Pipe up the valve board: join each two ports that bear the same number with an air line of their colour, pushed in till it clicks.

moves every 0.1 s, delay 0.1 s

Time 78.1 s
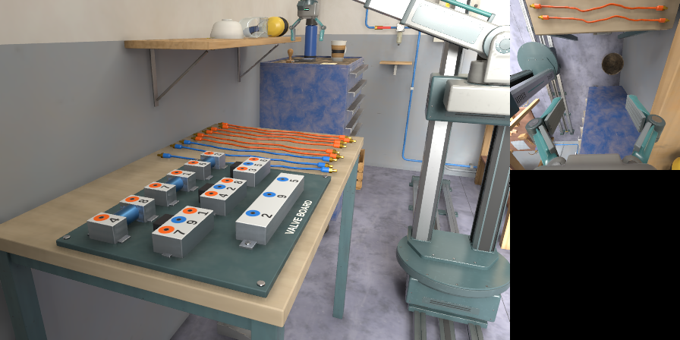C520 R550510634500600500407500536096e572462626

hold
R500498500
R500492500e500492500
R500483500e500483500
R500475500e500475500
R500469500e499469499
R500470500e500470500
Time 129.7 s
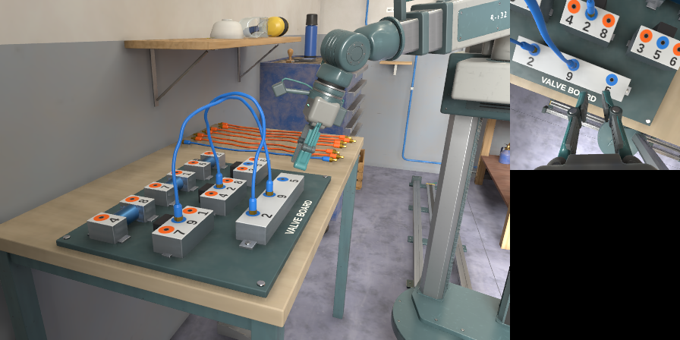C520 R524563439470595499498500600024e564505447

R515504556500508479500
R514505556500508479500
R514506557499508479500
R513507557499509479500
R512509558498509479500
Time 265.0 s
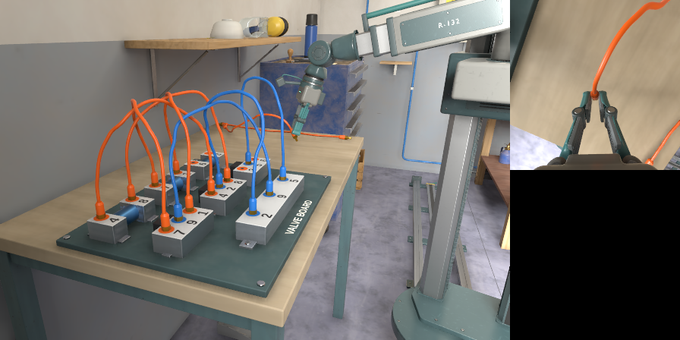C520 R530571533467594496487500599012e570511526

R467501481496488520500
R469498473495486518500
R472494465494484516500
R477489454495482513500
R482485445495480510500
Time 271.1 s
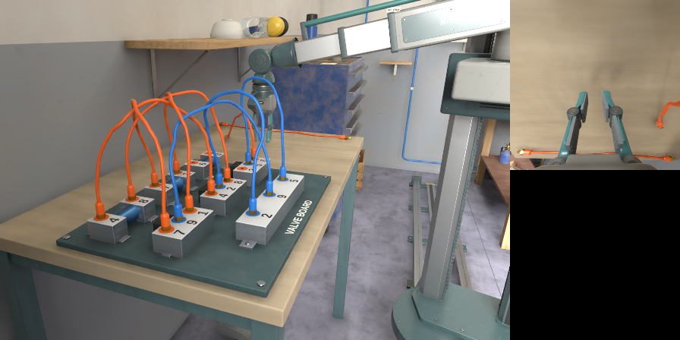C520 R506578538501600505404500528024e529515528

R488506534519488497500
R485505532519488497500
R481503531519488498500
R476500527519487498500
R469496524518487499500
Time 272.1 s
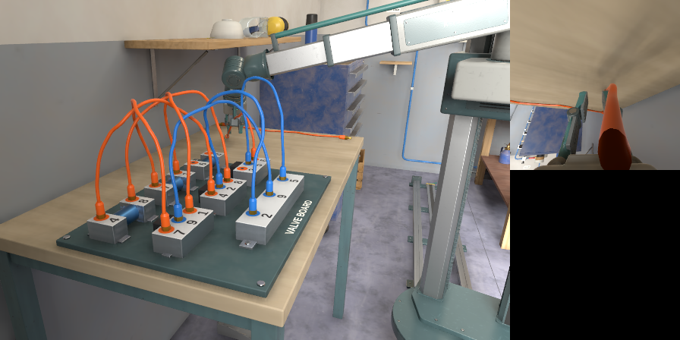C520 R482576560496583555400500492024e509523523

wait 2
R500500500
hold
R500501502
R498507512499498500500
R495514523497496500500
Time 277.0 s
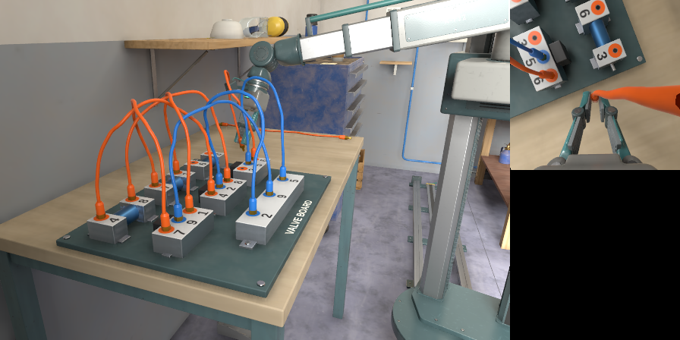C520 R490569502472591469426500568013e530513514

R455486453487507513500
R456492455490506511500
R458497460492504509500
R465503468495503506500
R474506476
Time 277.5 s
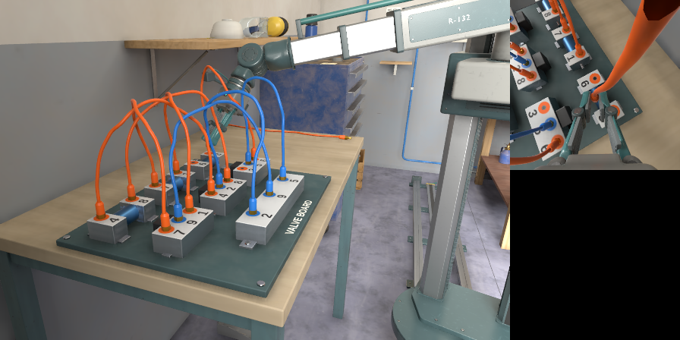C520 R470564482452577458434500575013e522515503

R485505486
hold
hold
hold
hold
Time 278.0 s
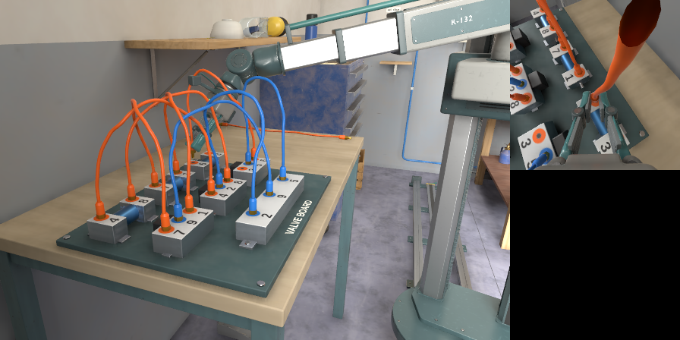C520 R463566476450575457435500576013e516517498

hold
R500505500
R500509499
R500511499
R500508500
R500506500
R500506500
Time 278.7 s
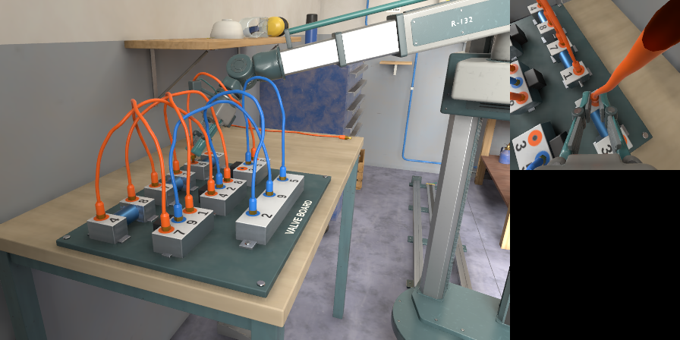C520 R463569476450575457435500576013e516521498

R500507499
R500509499500500499500
R499510499
R499511499501500498500
R499513498
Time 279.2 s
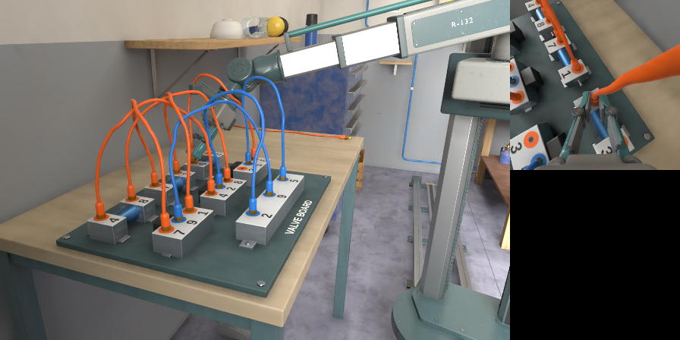C520 R463571476449575457435500576012e516522498

R499515498502499497500
R499515498
R499516498
hold
hold
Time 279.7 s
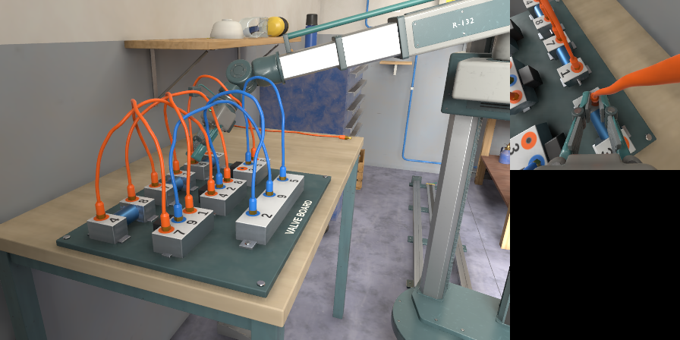C520 R463572476450575457435500576012e515523498

R499511498501500498500
R500506499501500499500
R500502499
R500498499500500499500
hold
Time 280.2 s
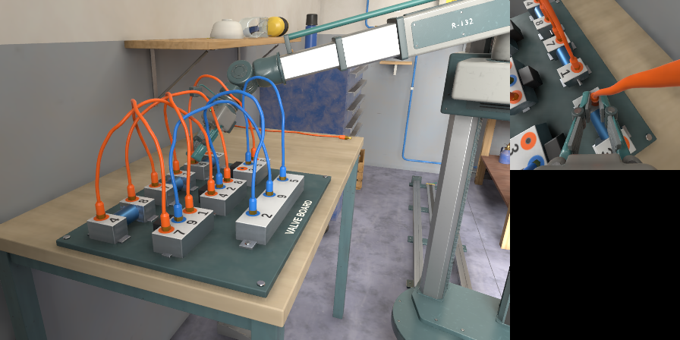C520 R463572476449575457435500576012e516523498

hold
hold
R501498500500500500511
R502498501
R511494509
R522490519
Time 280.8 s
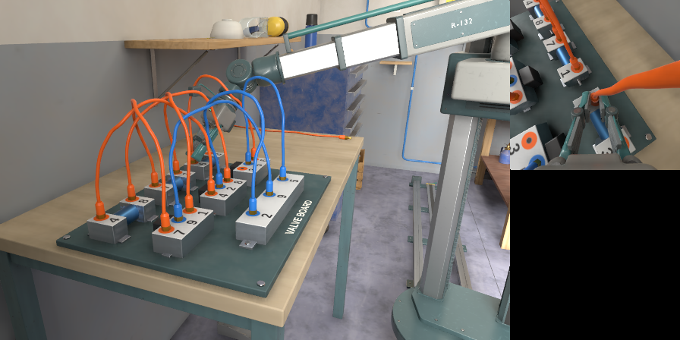C520 R463571476450575457435500576022e517522498

R533486530500501499500
R541484537502503498500
R545487542505506494500
R545492543508510490500
R541496542509513487500
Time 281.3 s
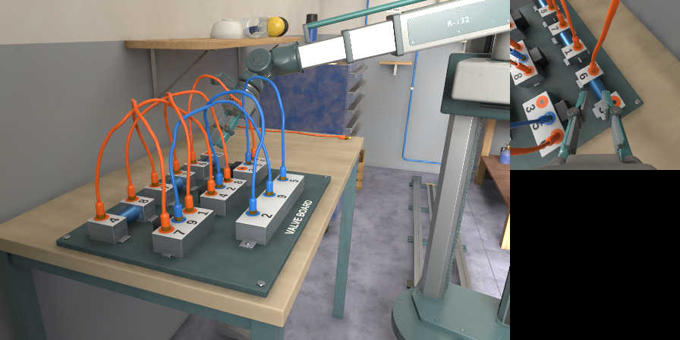C520 R478566489451578461438500578024e530516507

R539500541510514485500
R537501541510515484500
R537502540510515483500
R537503541509515483500
R538505541508515483500
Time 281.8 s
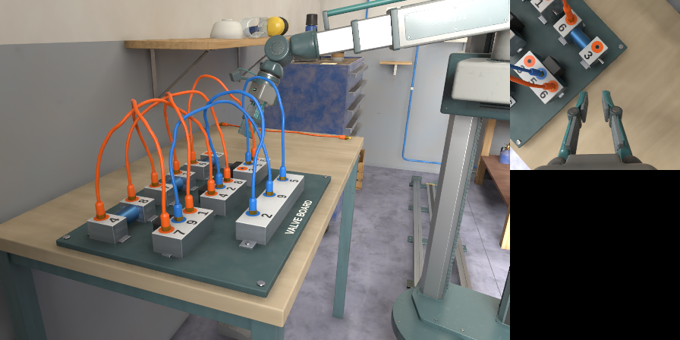C520 R496565507464591482456500590024e541509512

R538506541507515483500
R538506542506515482500
R539506541505514482500
R539506542505514482500
R539506542504514482500
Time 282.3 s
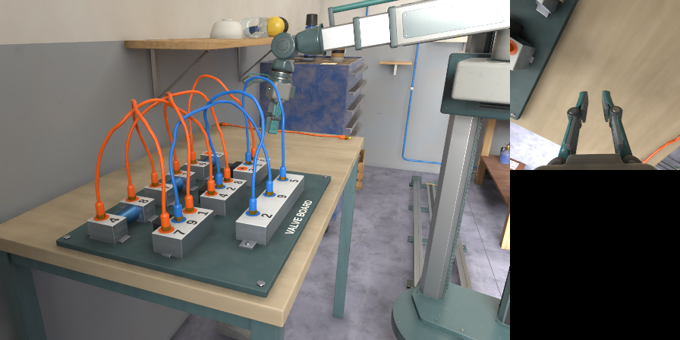C520 R514567525487599496477501597024e545507520

R539506542503515481500
R539506542502515481500
R539506541501515481500
R539507541501515481500
R539507542500514481500
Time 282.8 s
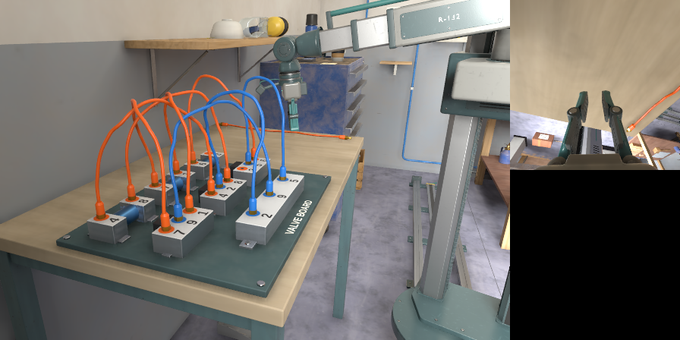C520 R534570545517599499502501600024e547510537

R539507542499514482500
R540506541498514482500
R540506541497515482500
R539506540496514482500
R536506539496513483500
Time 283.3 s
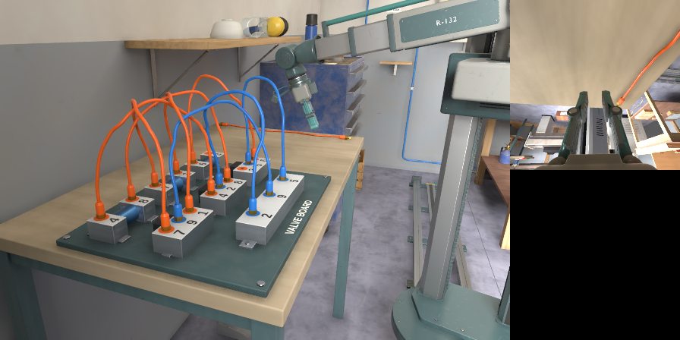C520 R550573562540591491522500598024e548515554

R534505535496512484500
R528504529496510487500
R521503522496508490500
R512502513498505494500
hold
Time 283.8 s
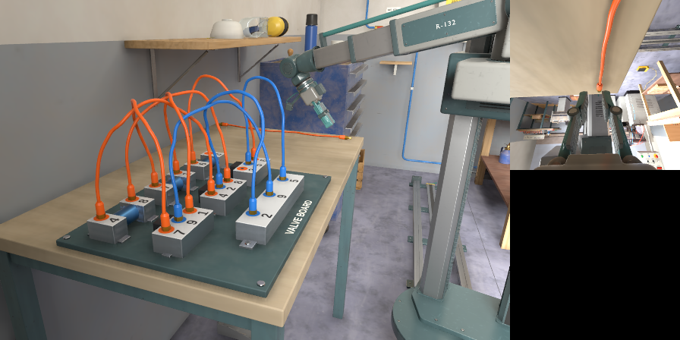C520 R565575576556579476539500592024e552523575

R501500501
hold
hold
R510507496499500498500
R519514492498500495500
R523519491497500494500
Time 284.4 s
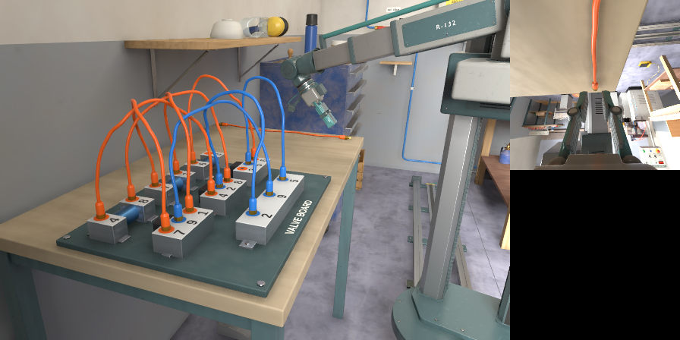C520 R567576577558578474541500591024e552525577

R520520492497500494500
R514517495498500495500
R509514496498500496500
R505509498
hold
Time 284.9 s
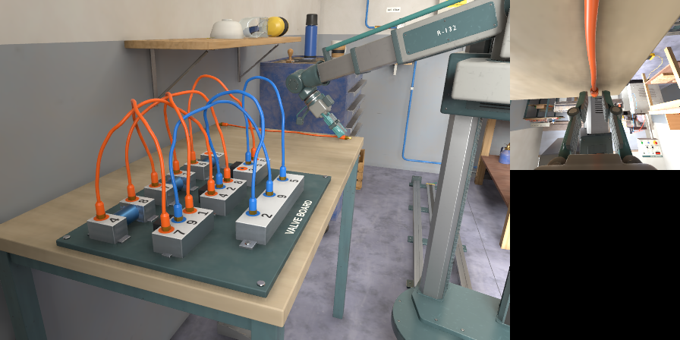C520 R575584574564571471541500591024e556535575

hold
hold
R500500500500500500476
hold
hold
hold
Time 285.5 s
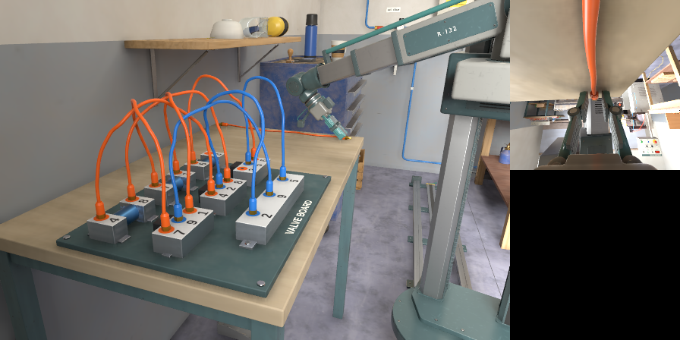C520 R575585574564571471541500591019e556536575

hold
hold
hold
hold
hold
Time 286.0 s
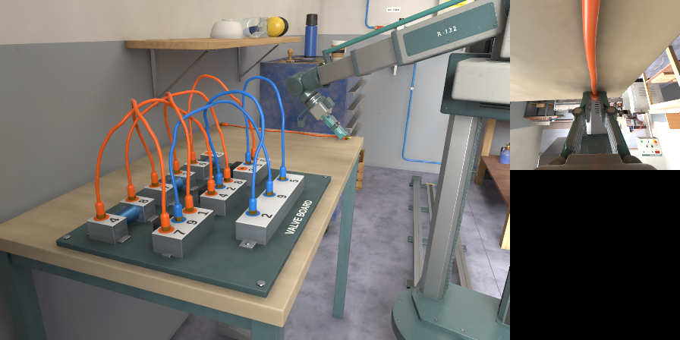C520 R575585574564571471541500591012e556536575

hold
R505490491501500503500
R510481480503500506500
R511477462504500508500
R507481448504501509500
R500488438504501508500
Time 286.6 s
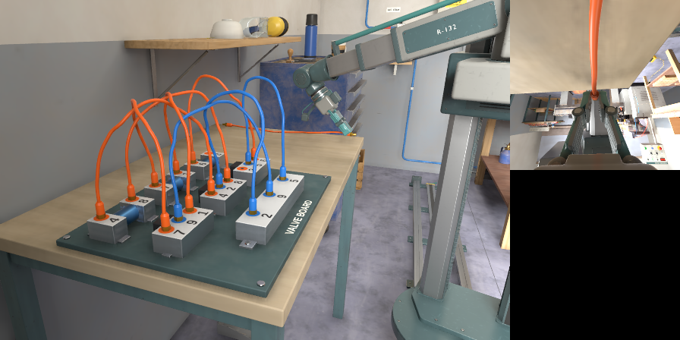C520 R578579565559576473541500591012e562529568

R495493434503501507500
R491498433502501506500
R488501434502501506500
R486503434502501506500
R484504434502501506500
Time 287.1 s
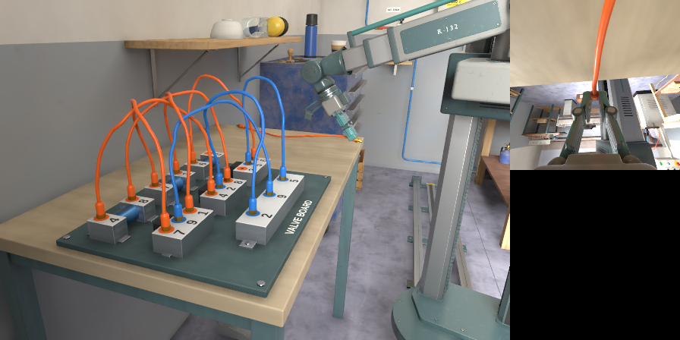C520 R574577533550584478542499591012e566521534

R480505436502501507500
R476505437503501509500
R469504441505500513500
R463502445506499516500
R457501454507498519500
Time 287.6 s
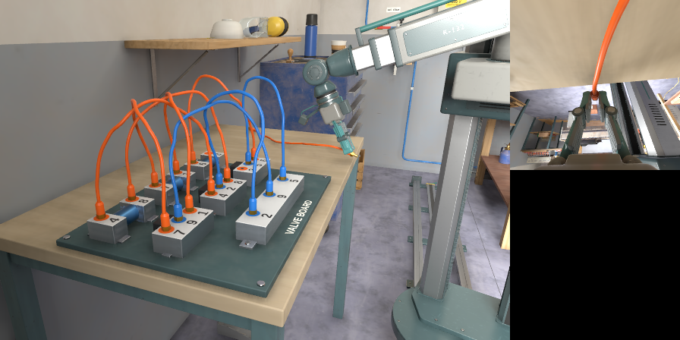C520 R564579508539591483542499591012e565519514

R454500464508497521500
R453499476508497522500
R453498485508496522500
R453497493508496522500
R453496499508496522500
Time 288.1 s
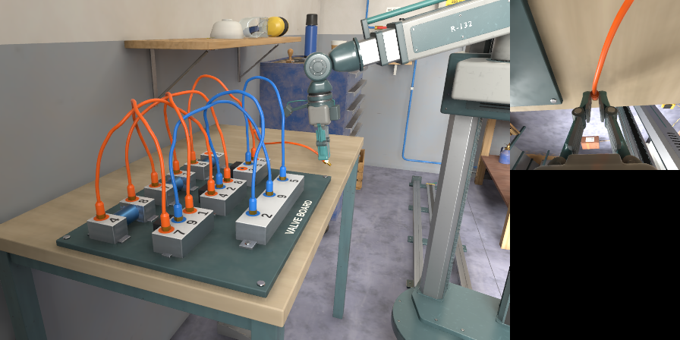C520 R544578495509599497538500593012e563515495

R453495502508495522500
R453495503508495523500
R453494503508494523500
R453492502507494523500
R452490501506493522500
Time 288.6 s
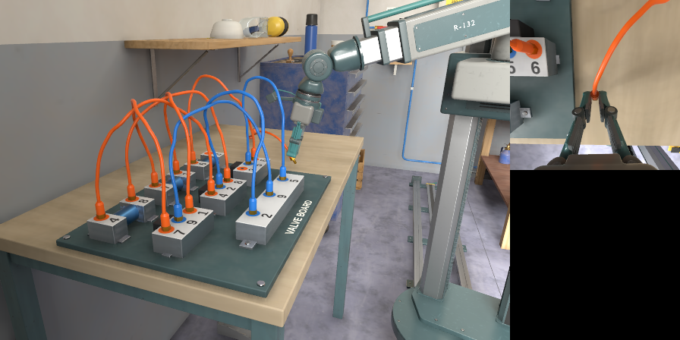C520 R523576495476597508531500595012e561514490

R451488500506493522500
R449485499505492522500
R447481498505490521500
R444478496504488520500
R441478495503487518500
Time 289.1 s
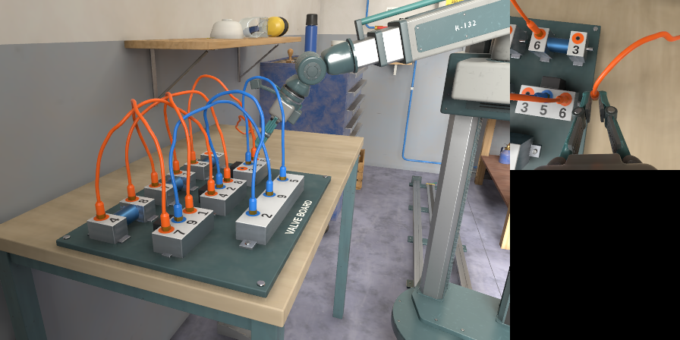C520 R498568495442581510516500599012e555515488

R440484495501489514500
R442492496501492510500
R451501498500495507500
R463505499
R479505500
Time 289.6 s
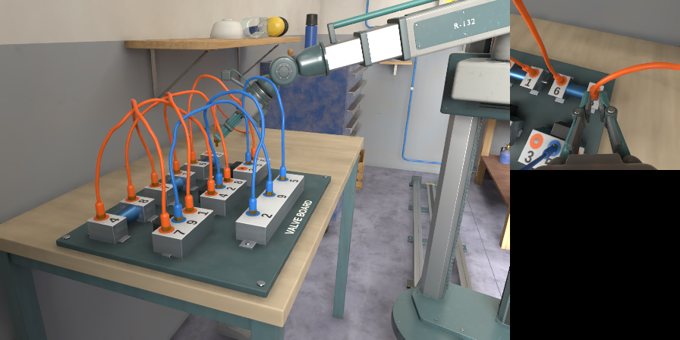C520 R475565494430571503505500600012e539518491

hold
hold
hold
hold
hold
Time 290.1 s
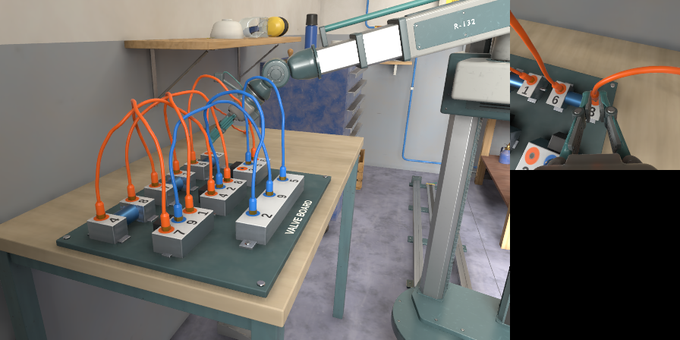C520 R472566494429571503505500600012e537519491

hold
hold
R501505501
R501509501
R501510501
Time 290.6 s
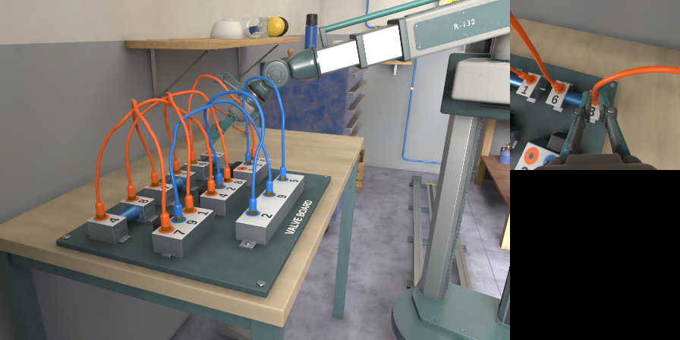C520 R473567494429571503505500600012e537520491

R500508500
R500507500
R500507500
R500507500501500499500
R500508500501500498500
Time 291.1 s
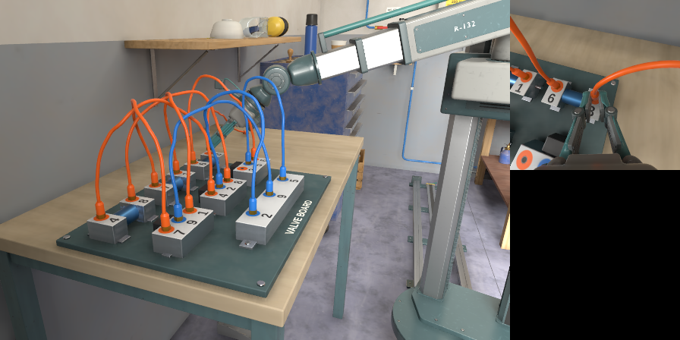C520 R473570494429570503505500600012e537522491

R500510500500500497500
R499511500500500497500
R499513500500500496500
R499515500
R499517500500500495500
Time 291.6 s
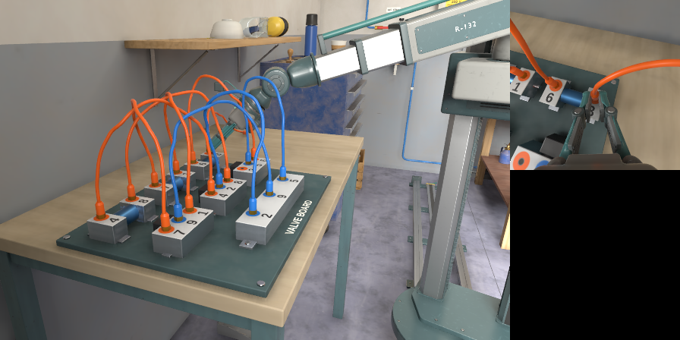C520 R472571494430571503504499600012e536524491

R499518500
hold
hold
R500510500500500497500
R500505500500500499500
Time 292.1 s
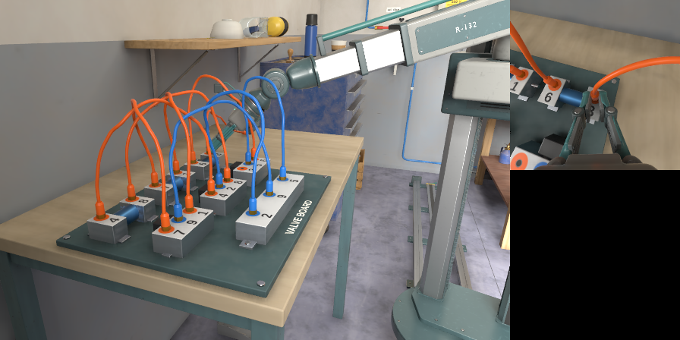C520 R472572494430571503504500600012e536524491

R501501500
R501497500500500500500
hold
hold
R502496500
hold
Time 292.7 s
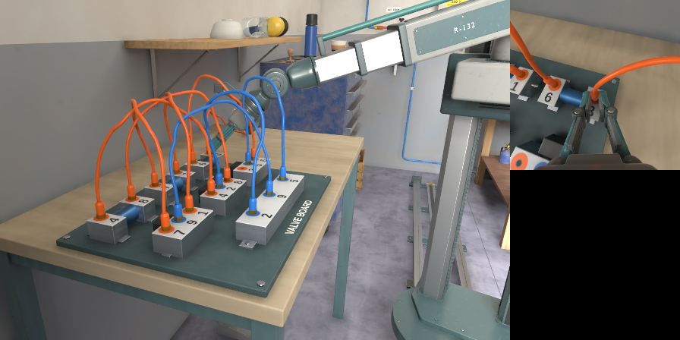C520 R472572494430571503504500600012e536524491

hold
R502497500500500501512
R504496500
R514490500
R524485501500499499500
R534484509500496495500
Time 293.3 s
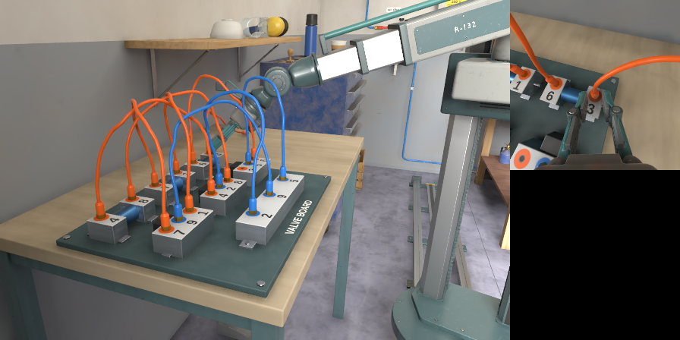C520 R474570494429571503504500600024e538523491

R538488519500492490500
R534498528501488485500
R527506532501486483500
R522511535502485482500
R520513536503485482500
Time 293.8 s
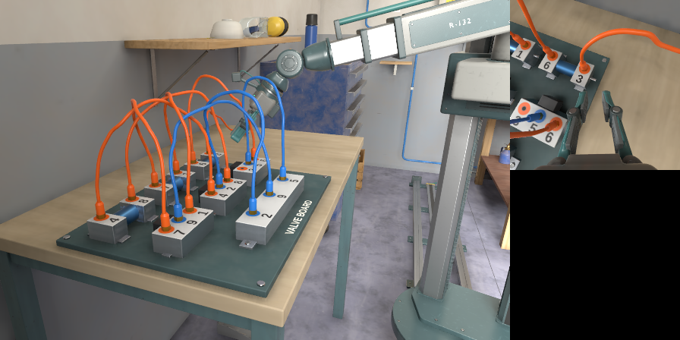C520 R490567504444583494489499599024e545514505

R519513537504485482500
R519512537505485482500
R519512537505485482500
R519513538506486482500
R519513538507486482500
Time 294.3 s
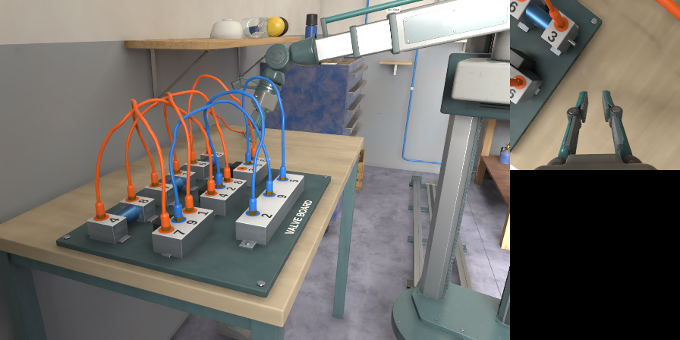C520 R498572519468594490468499595024e540513518

R519513538508486483500
R517512537509485483500
R516512538510485484500
R513511537511485485500
R512510538511485485500
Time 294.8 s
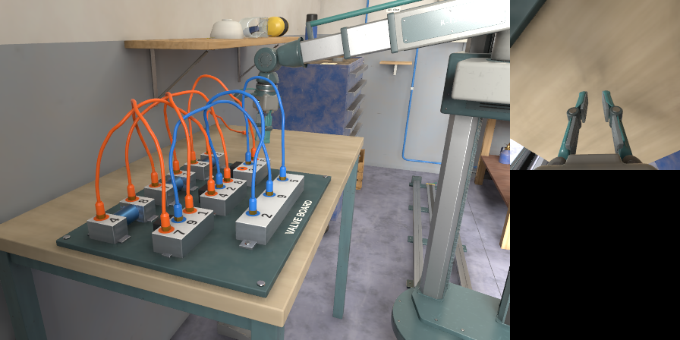C520 R506578536495600497447500585024e532516529

R509509537511485486500
R505508537512485486500
R501506537513484487500
R496504537513484488500
R490502536513483489500
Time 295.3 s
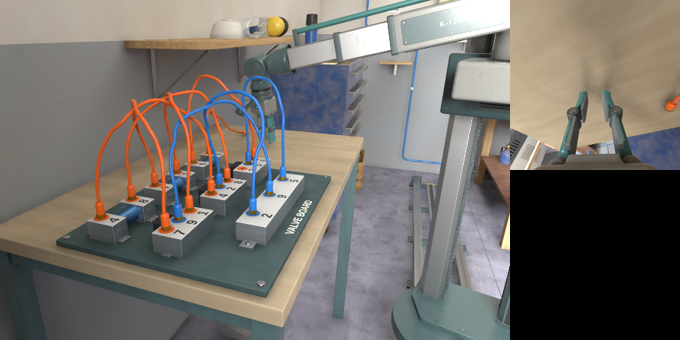C520 R510582554517597518427500568024e522522536

R482500534513483490500
R469497532513482492500
R457493531513482493500
R449490529512482495500
R448488526511483496500
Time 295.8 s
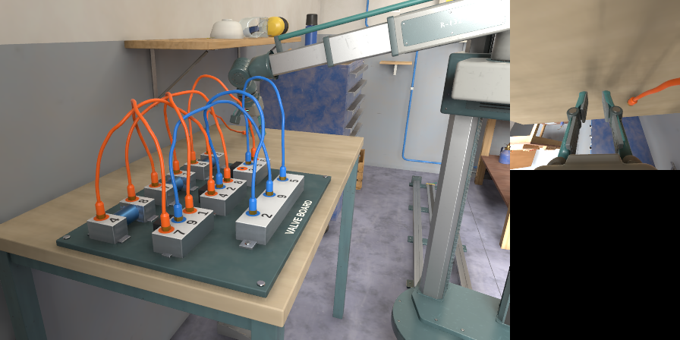C520 R500581568522589540412500548024e511525537

R455489520509486497500
R466491515507490498500
R480495509504494499500
R491498504
hold
